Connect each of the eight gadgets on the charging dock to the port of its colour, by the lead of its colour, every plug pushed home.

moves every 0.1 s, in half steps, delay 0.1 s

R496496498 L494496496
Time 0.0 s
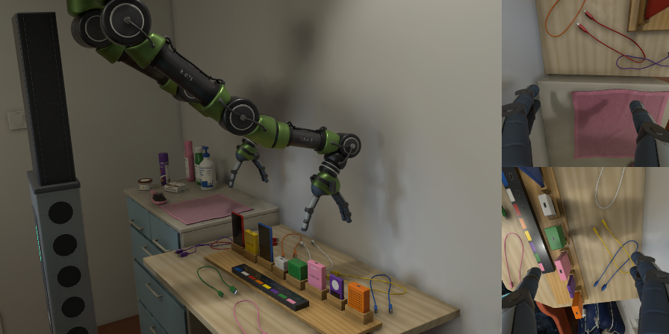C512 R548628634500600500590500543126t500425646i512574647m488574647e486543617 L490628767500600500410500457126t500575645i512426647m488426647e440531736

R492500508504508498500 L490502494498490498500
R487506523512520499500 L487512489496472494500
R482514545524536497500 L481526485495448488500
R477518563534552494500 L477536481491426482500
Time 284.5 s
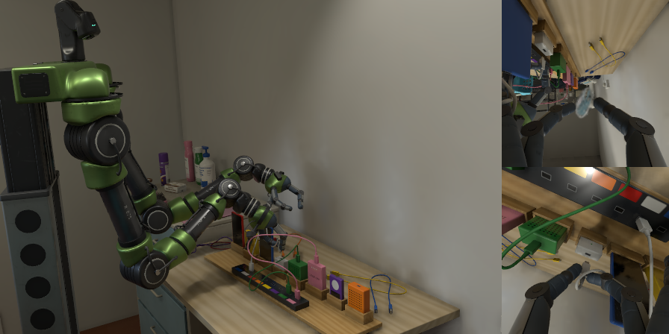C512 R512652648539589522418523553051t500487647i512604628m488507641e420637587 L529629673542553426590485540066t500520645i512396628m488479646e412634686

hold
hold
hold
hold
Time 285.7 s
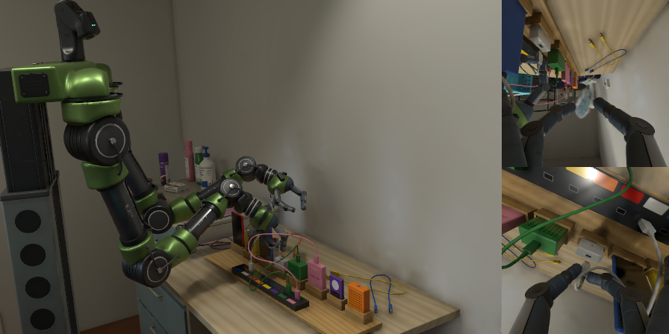C512 R513654649537591516418525551051t500487647i512604628m488507641e422636590 L530628671542553426590485540066t500520645i512396628m488479646e413634686

R500518500
R500512498
R500508498500492500500
R498506498500488500500
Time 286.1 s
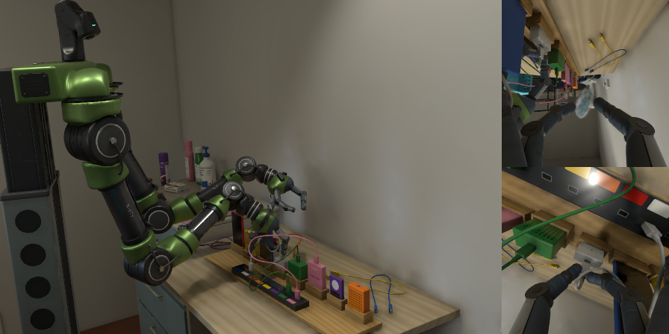C512 R513656649537592515417525550052t500487647i512604628m488507641e422636590 L530628671542553426590485540066t500520645i512396628m488479646e413634686

R498508498500502500500
R498508498500520498500t500501498
R498510498500516500500t500502497
R498510498500502500500t500504496
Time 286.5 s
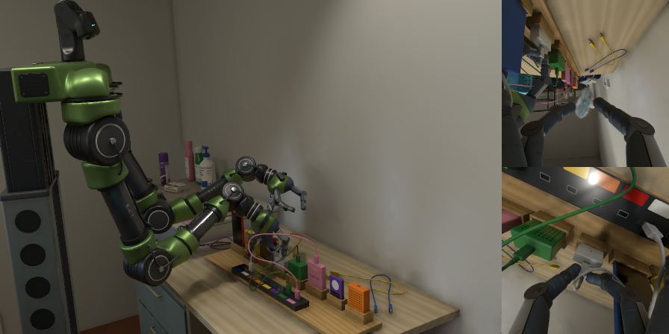C512 R513657649538592513419526553055t500481647i512604628m488503639e422636590 L530628671542553426590485540066t500520645i512396628m488479646e413634686

R500506498500492500500t500513494
Rt500520492
Rt500527490
hold
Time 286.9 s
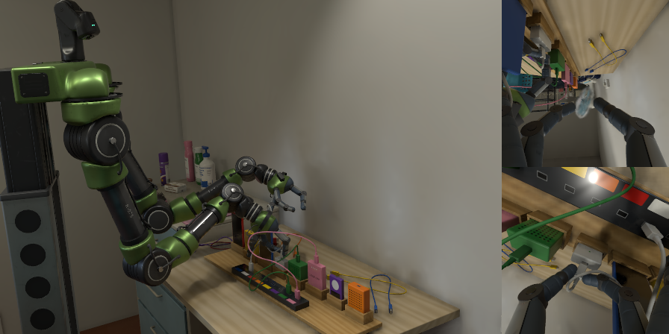C512 R513657649537592515418526551054t500482646i512604628m488504639e422637589 L530628671542553426590485540066t500520645i512396628m488479646e413634686

hold
R499506496
Rt500504500
Rt500506500
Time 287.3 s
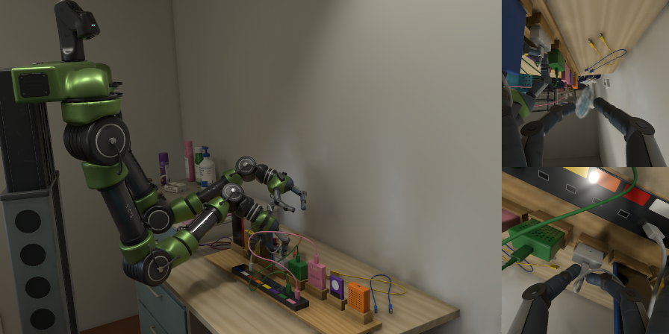C512 R513657649538591515418526551053t500485646i512604628m488506640e421637589 L530628671542553426590485540066t500520645i512396628m488479646e413634686

Rt500509499
Rt500515496
R499506496t500521492
R499510496500496500500t500525488
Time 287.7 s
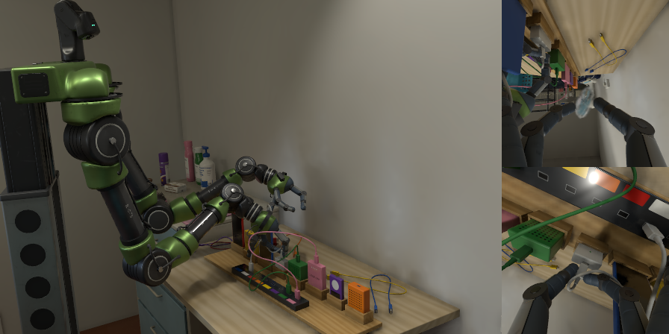C512 R513658649538591515418526551054t500482648i512604628m488504640e421637589 L530628671542553426590485540066t500520645i512396628m488479646e413634686

R497514496
R495518497500504502500
R495518497498508502500t500504499
R498518498498502502500t500505498
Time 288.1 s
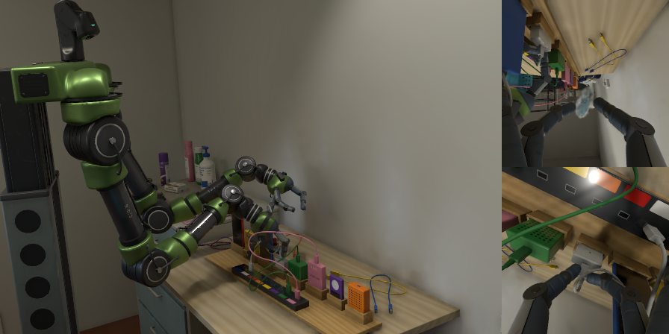C512 R513659649538591515418525552053t500485646i512604628m488506640e421637589 L530628671542553426590485540066t500520645i512396628m488479646e413634686

R499514496498496500500t500508498
R499514494t500514495
R499512494498500502500t500519493
Rt500524491
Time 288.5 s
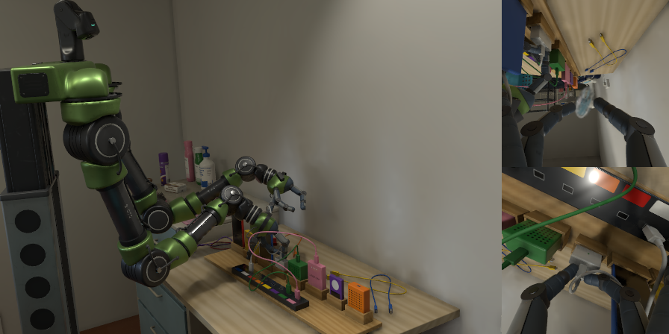C512 R512659649538591515417526550054t500482647i512604628m488504639e421637589 L530628671542553426590485540066t500520645i512396628m488479646e413634686

R501508496
R499500496
R499496496
R497496496500500500500
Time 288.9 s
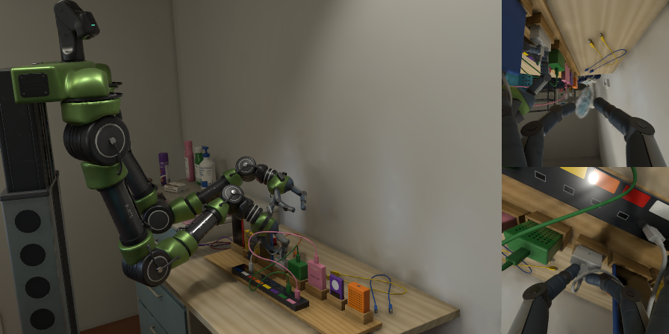C512 R513659649537592514418525551053t500485647i512604628m488506640e421637589 L530629671542553426590485540066t500520645i512396628m488479646e413634686

hold
hold
hold
hold
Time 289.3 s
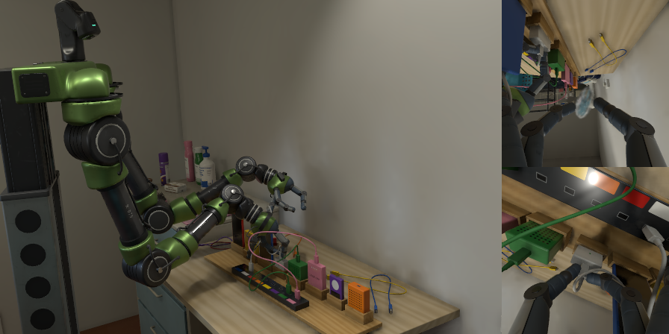C512 R512658649537592515418525551052t500486647i512604628m488507641e421637589 L530628671542553426590485540066t500520645i512396628m488479646e413634686

Rt500493500m500492497
Rt500484499m500514501
Rt500484498m500513501
Rt500485498m500514501
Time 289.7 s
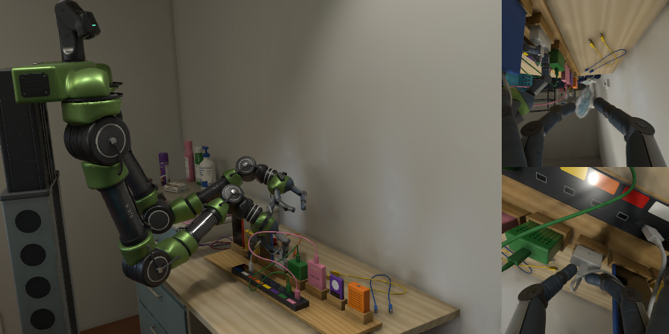C512 R512659649537592515418525551064t500476646i512604628m488510641e421637589 L530628671542553426590485540066t500520645i512396628m488479646e413634686

Rt500500499m500513503
Rt500508501m500507504
Rt500511500m500503504
Rt500507500m500499502
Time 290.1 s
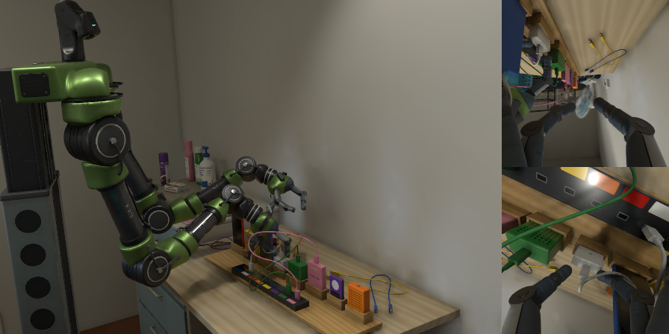C512 R512658649537592515418525551073t500474646i512604628m488523644e421637589 L530628671542553426590485540066t500520645i512396628m488479646e413634686

Rt500504500m500498502
Rm500499501
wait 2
R499496496510500498500
R499494494520500497500
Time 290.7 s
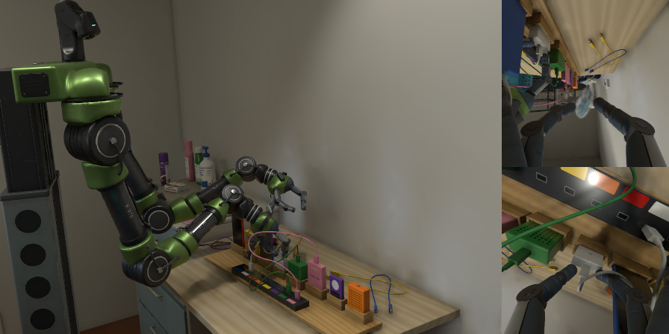C512 R512658649537592515418525551066t500479646i512604628m488521646e421637589 L530628671542553426590485540066t500520645i512396628m488479646e413634686

R499494494520500497500
R499494494513500496500
hold
hold
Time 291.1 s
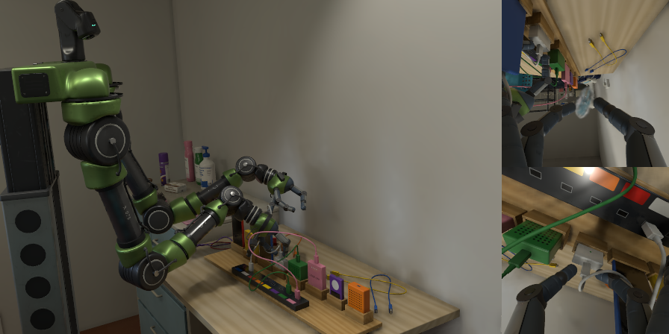C512 R513658648539589523418522553066t500479646i512604628m488521646e419638586 L530628671542553426590485540066t500520645i512396628m488479646e413634686

hold
Rt500508500m500491501
Rm500477491
Rm500477491
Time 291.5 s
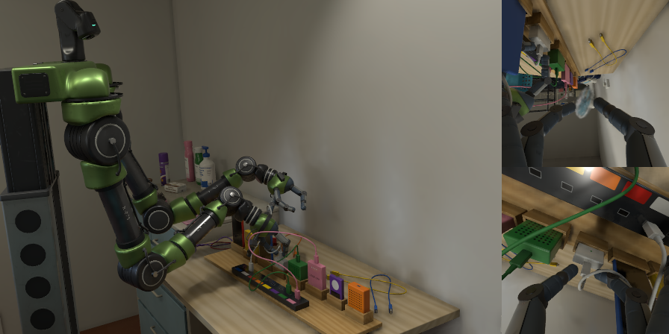C512 R513658648539589524418522553056t500485646i512604628m488513646e419638585 L530628671542553426590485540066t500520645i512396628m488479646e413634686

Rm500480490
Rt500506499m500479488
Rt500510497m500480487
R498498498t500514495m500480487
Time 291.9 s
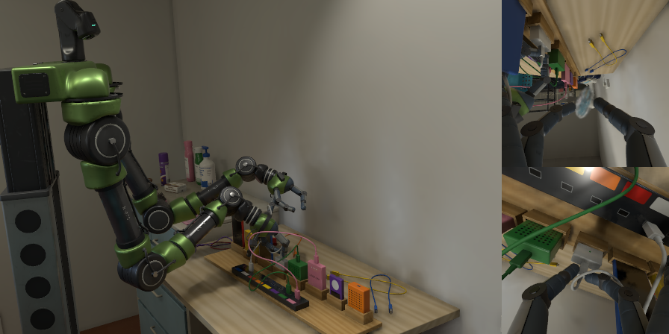C512 R513658648539589524418522553054t500483647i512604628m488505642e419638585 L530628671542553426590485540066t500520645i512396628m488479646e413634686

Rt500518493m500480487
Rt500521491
Rt500524489
hold
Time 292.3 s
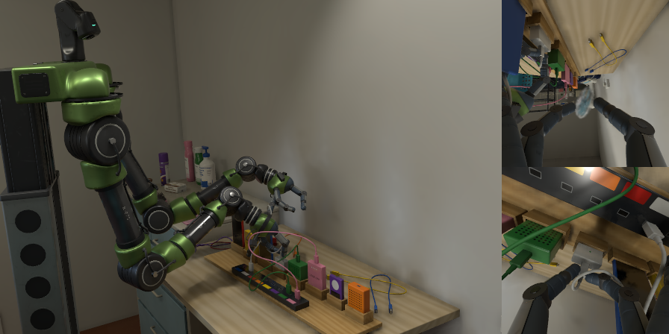C512 R513658648539589524418522553052t500486646i512604628m488507643e419638585 L530628671542553426590485540066t500520645i512396628m488479646e413634686

hold
R498504500500502502500
R498508502499506504500
R498512502499502504500
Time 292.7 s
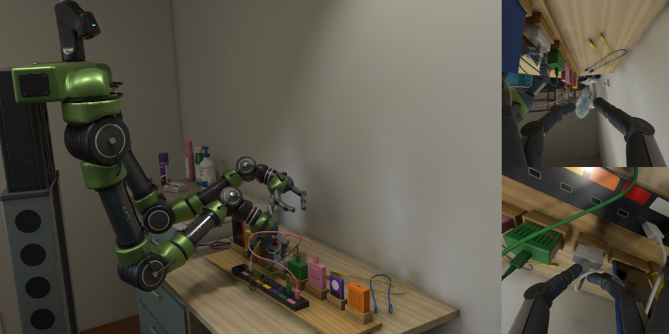C512 R513658648539589524419521554051t500487646i512604628m488508643e419638586 L530628671542553426590485540066t500520645i512396628m488479646e413634686

R498514500498498502500
R496516501500502502500t500501500
R496516501500508502500
R496516499498506502500
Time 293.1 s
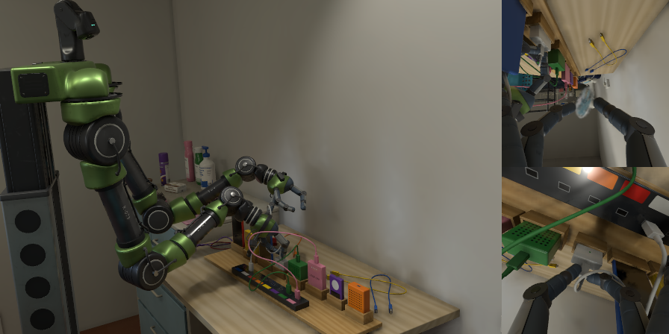C512 R512659649539589523419521555054t500482647i512604628m488504641e419638586 L530628671542553426590485540066t500520645i512396628m488479646e413634686

R501512496498498500500t500510497
R501512496t500516495
R501512494500498502500t500522492
hold
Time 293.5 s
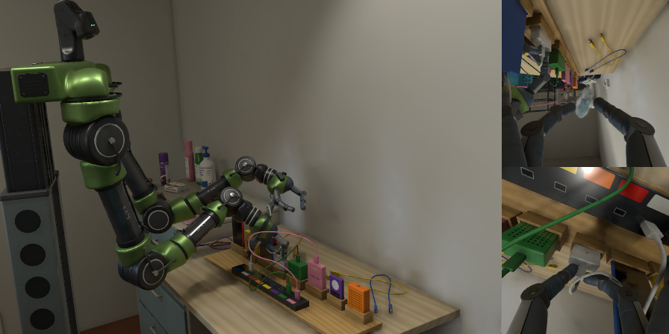C512 R512659649539589523419521555054t500482647i512604628m488503640e419638586 L530628671542553426590485540066t500520645i512396628m488479646e413634686

R499510496498502502500
R499502496t500506498
R499496496t500510496
R499494496t500514494
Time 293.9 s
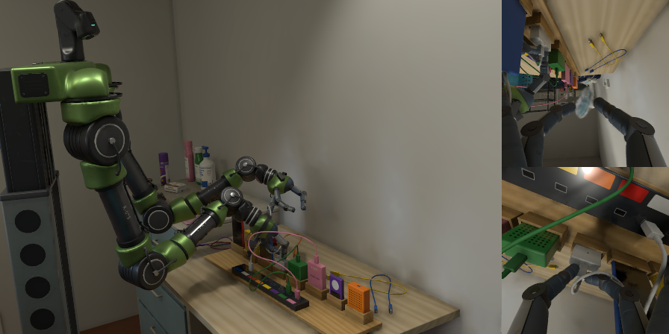C512 R512659649539589522419521555055t500482647i512604628m488504641e419638586 L530629671542553426590485540066t500520645i512396628m488479646e413634686

Rt500519492
Rt500523490
Rt500527487
hold
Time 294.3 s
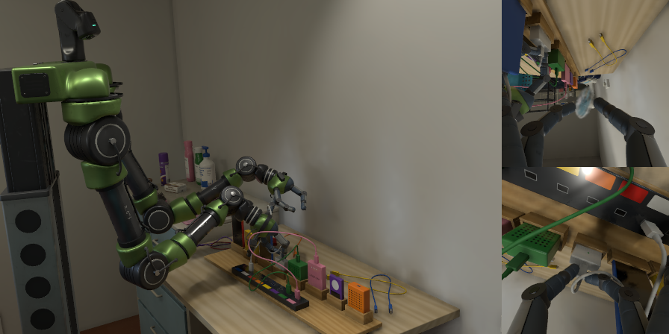C512 R512658649538590522419521555053t500484646i512604628m488505641e420638587 L530628671542553426590485540066t500520645i512396628m488479646e413634686

hold
hold
R498506500498496498500
R498512500495494497500
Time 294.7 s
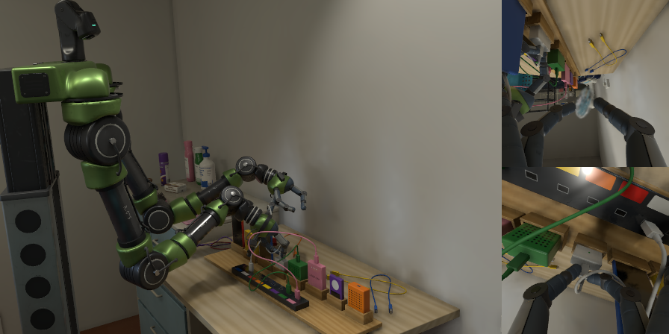C512 R513659649538590522419521555052t500486646i512604628m488507642e420638587 L530628671542553426590485540066t500520645i512396628m488479646e413634686

R496514501495500497500
R494514501498508498500t500502500
R496514499498506500500t500503500
R500516498498498500500t500505499
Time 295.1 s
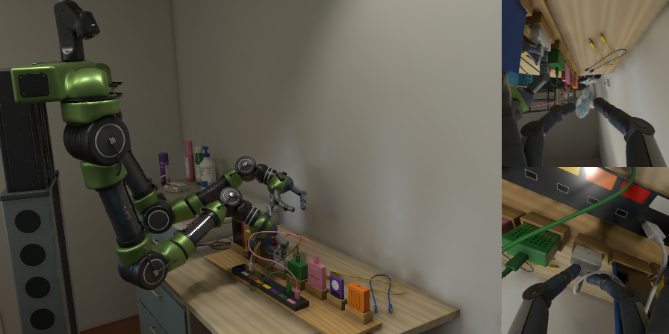C512 R512659649541589520420523556055t500482647i512604628m488504641e419638587 L530628671542553426590485540066t500520645i512396628m488479646e413634686

Rt500513497
R501514496t500519493
R501514496498502502500t500524490
R499512496498502502500
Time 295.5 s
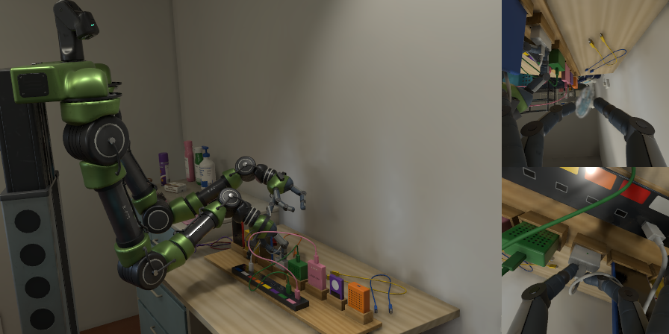C512 R512659649541589521420524554054t500482647i512604628m488504640e419638587 L530628671542553426590485540066t500520645i512396628m488479646e413634686

R499504496
R499494496
hold
R498494498
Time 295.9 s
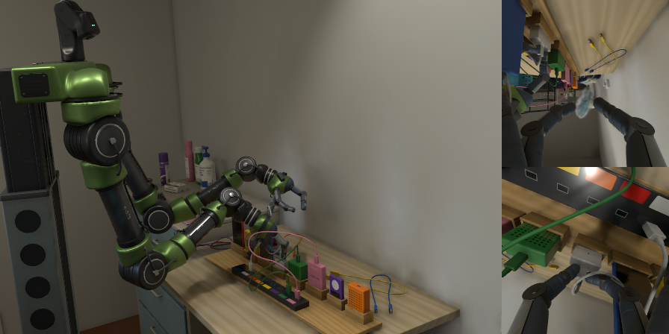C512 R512659649540589520420524555053t500485647i512604628m488506641e419638587 L530629671542553426590485540066t500520645i512396628m488479646e413634686

hold
hold
hold
hold
hold
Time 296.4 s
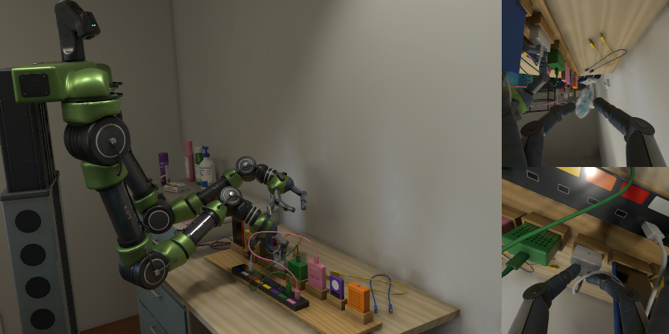C512 R512659649540590520420524555053t500485646i512604628m488506642e419638587 L530628671542553426590485540066t500520645i512396628m488479646e413634686

hold
Rt500491500m500496498
Rt500484499m500514502
Rt500484498m500514501
Rt500487498m500514501
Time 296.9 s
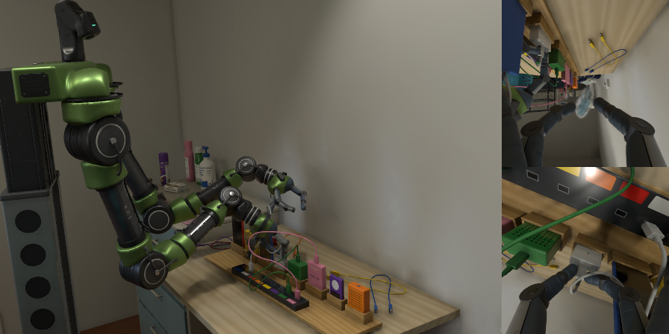C512 R512659649540590520420524555065t500475646i512604628m488510642e419638587 L530628671542553426590485540066t500520645i512396628m488479646e413634686

Rt500501500m500513503
Rt500508501m500506504
Rt500511501m500503504
Rm500499502
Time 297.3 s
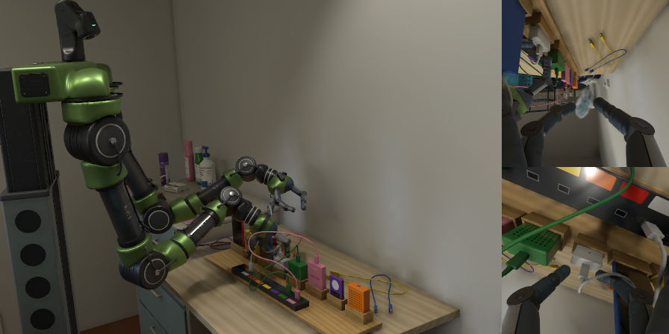C512 R512659649540590520420524555073t500473646i512604628m488523645e419638587 L530628671542553426590485540066t500520645i512396628m488479646e413634686

hold
Rm500499500
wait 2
R502484498
R504468499
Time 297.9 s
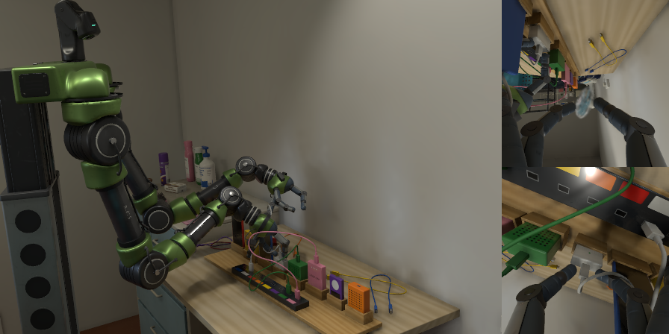C512 R512659649540590520420524555066t500479646i512604628m488521646e419637587 L530628671542553426590485540066t500520645i512396628m488479646e413634686

R506452497
R505444495
R504436487
R501432480
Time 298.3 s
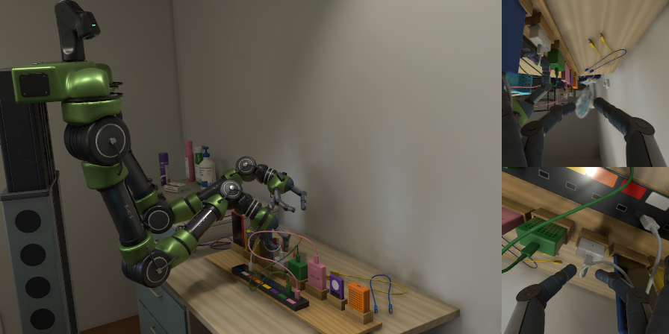C512 R513651649540590520420524555066t500479646i512604628m488521646e422637589 L530628671542553426590485540066t500520645i512396628m488479646e413634686

R484438466
R466448459
R449458454
R442468457
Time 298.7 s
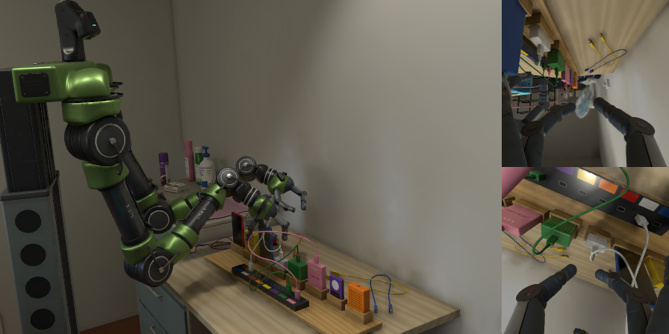C512 R510641643540589520420524555066t500479646i512604628m488521646e420637587 L530629671542553426590485540066t500520645i512396628m488479646e413634686

R437478462
R432490471
R433496477
R435500479
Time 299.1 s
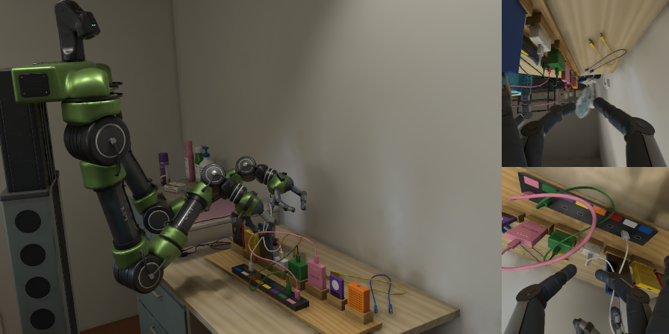C512 R500637637540589520420524555066t500479646i512604628m488521646e414639581 L530628671542553426590485540066t500520645i512396628m488479646e413634686

R442500482
R453500484
R468500489
hold
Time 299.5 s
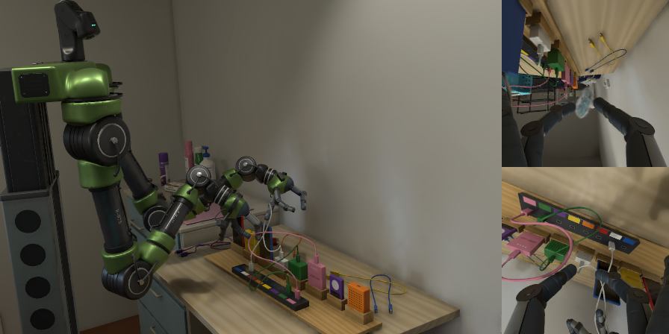C512 R490637634540589520420524555066t500479646i512604628m488521646e409640577 L530628671542553426590485540066t500520645i512396628m488479646e413634686

hold
hold
hold
L507498491506502497500
L517498483510502496500
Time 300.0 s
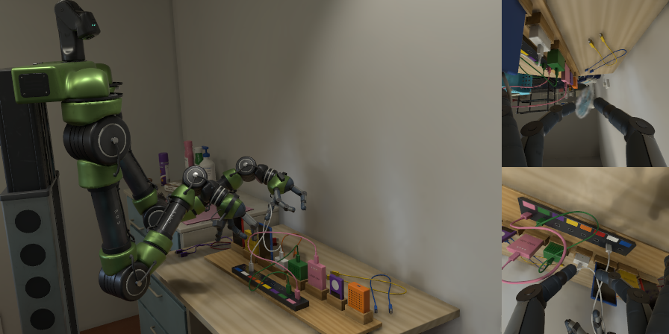C512 R489637634540590520420524555066t500479646i512604628m488521646e409640576 L530629671542553426590485540066t500520645i512396628m488479646e413634686

L528498475515504493500
L535498469517504493500
L537498467523506490500
L533502466526506487500
